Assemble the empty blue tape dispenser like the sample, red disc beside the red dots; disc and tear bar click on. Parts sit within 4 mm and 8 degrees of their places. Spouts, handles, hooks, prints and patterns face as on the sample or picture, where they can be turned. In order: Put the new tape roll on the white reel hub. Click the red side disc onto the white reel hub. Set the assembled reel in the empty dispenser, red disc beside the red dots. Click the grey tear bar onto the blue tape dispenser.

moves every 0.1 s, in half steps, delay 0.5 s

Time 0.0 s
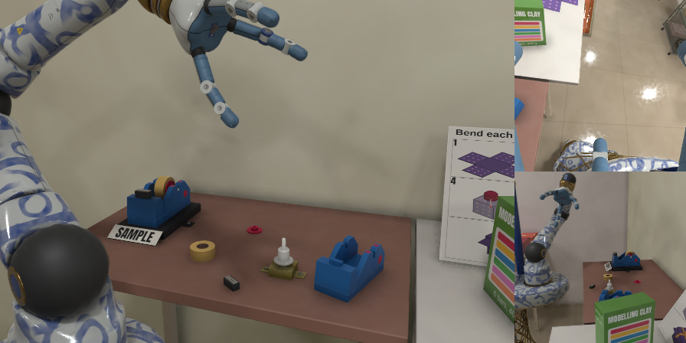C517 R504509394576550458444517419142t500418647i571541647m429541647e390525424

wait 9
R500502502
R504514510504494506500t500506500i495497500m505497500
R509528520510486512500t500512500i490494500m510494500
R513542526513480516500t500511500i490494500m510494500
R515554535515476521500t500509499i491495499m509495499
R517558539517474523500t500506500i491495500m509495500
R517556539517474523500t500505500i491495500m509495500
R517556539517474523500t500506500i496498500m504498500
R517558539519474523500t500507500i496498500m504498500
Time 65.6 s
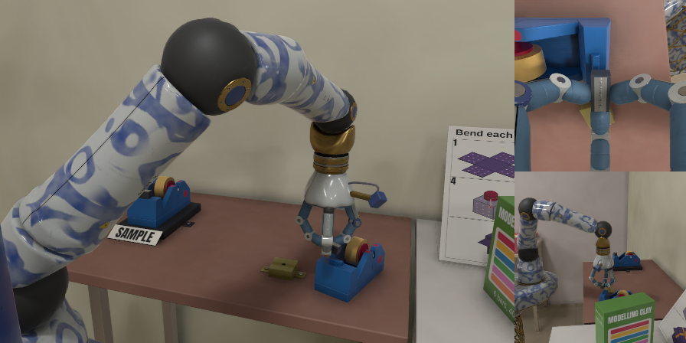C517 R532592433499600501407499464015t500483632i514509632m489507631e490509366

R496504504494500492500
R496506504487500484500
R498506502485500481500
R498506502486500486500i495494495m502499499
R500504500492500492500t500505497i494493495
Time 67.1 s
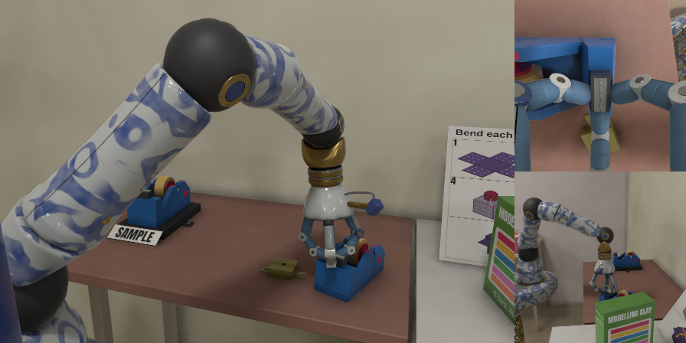C517 R535599432510599494407507464015t500483632i514509632m489506631e489509371

Rm496502501
R500498500
R500492500502500504500
R502486498504500508500m499501501
R504484496506500508500
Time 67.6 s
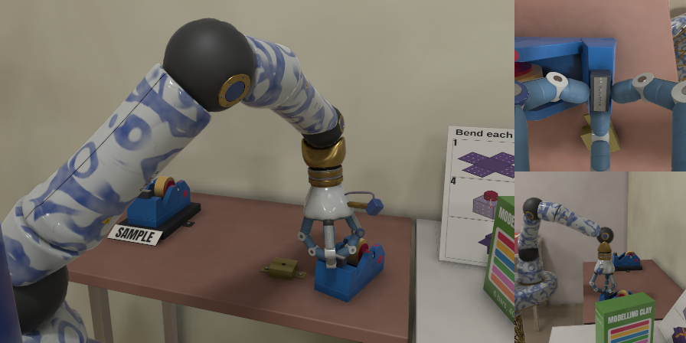C517 R535599432510599494407507464021t500480632i517510632m486508631e489509371

R506484494506500508500
R506484492506500508500
R508486494506500508500
R504492496
hold
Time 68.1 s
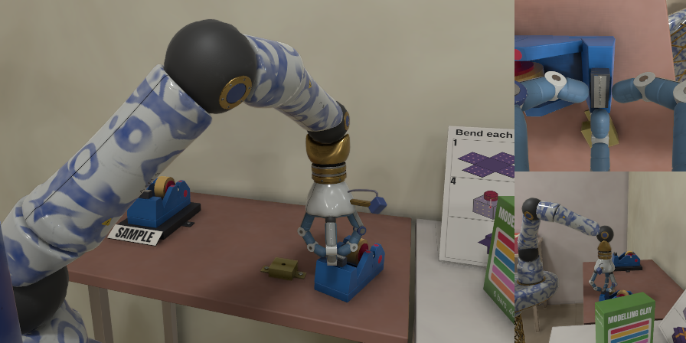C517 R535597432507600495407504464024t500480632i517510632m483510632e489509370

hold
Rt500503500i498498500m502499500
Rt500505500i496497500m504497500
hold
Rt500504500i496498500m504497500
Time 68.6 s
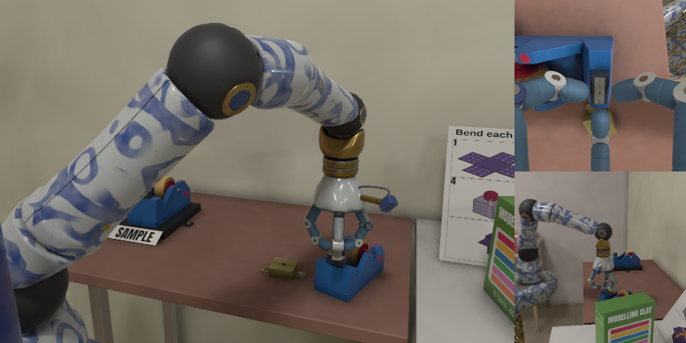C517 R536594431500600500407500465024t500479632i517510632m483510632e490510367

Rt500503501i496498500m504498500
Rt500503501i496498500m504498500
Rt500504500i496498500m505498500
Rt500505500i496497500m505498500
Rt500505500i496497500m504497500
Rt500505500i496497500m504497500
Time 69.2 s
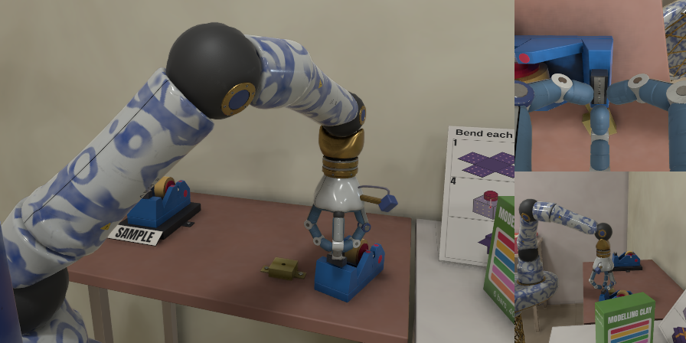C517 R536594431500600500406500465014t500485632i513507633m487507633e490510367

R500502500t500505500i495498500m504498500
R500512500t500502499i497499498m503498498
R500522500t500503498i495498497m505497497
R500526500t500504497i495497496m505497496
R500532500t500507496i491495494m509495494
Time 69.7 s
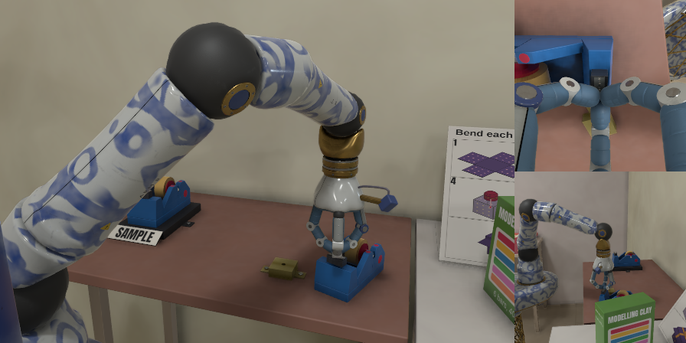C517 R536594431500600500406500465001t500491633i508504633m493504633e490510367

Rt500509495i488493492m512492492
R500530500t500509495i487492492m512492492
R500528500
hold
R500524500
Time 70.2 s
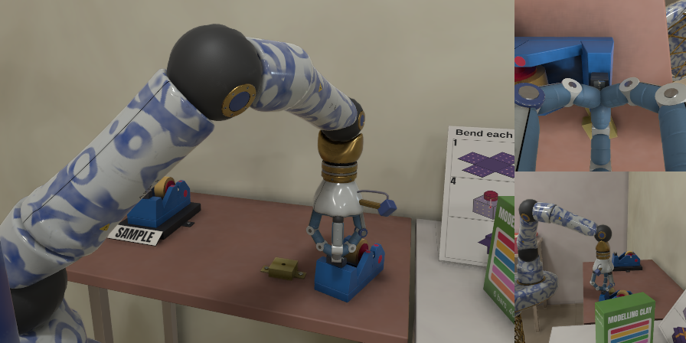C517 R536596431501600500406501465000t500492632i507504633m494504632e491510367

R500508500
R500488500
R500466498504500494500e485482481
R498448492512500486500t500508496i489494492m511494493
R495440476517500481500t500493508i502502506m497502507
R491436466519500477500t500460519i536522519m463521520
R489440456521500477500t500432514i556533515m443533516
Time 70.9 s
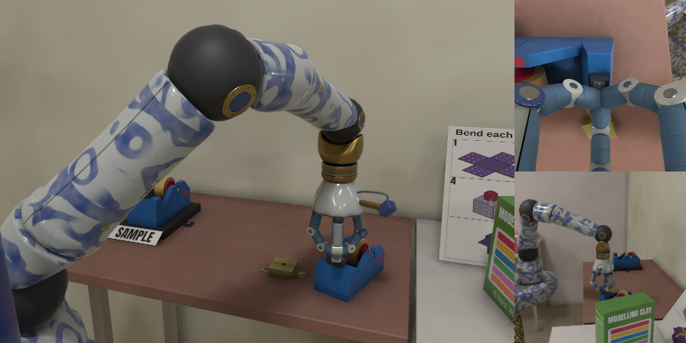C517 R536596431500600500406500465000t500494631i506503632m495503631e491510367

R490450452519500477500t500439507i555532507m440534506
R491462462515500482500t500460496i538522495m461522495
R495472476510500488500t500483496i518511495
R500486488
Ri503502499
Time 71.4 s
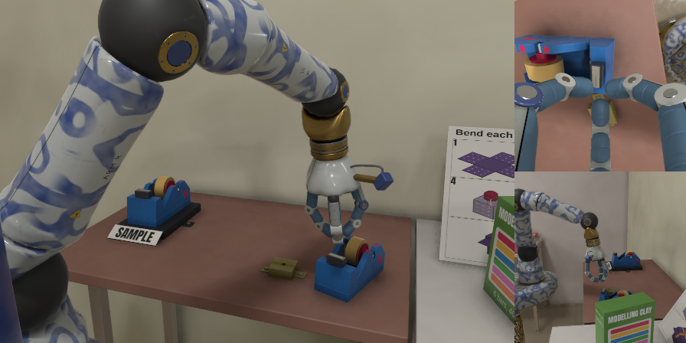C517 R536580425517598513408521466035t500472647i521512647m479512647e477499358

R500500502500500500500
hold
hold
hold
hold
